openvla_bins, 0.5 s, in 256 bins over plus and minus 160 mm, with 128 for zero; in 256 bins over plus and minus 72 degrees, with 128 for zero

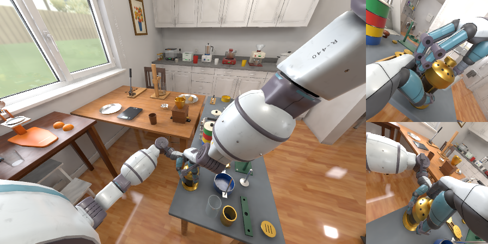R 39 239 641, 0 80 60, -33 -56 76, 101, tips 22 -3 154, 30 118 155, 6 119 154. L 41 301 686, 28 85 -45, -95 19 -25, 49, tips 22 -21 153, 30 -89 154, 6 -91 154. Base. Camera 701, 0 -81 -59

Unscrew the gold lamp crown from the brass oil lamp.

129 129 127 128 196 178 216 128 128 128 128 128 128 128 128 128 128 128 128 128 128 128 74 128 128 128 128 128 128 128 128 128 128 128 128
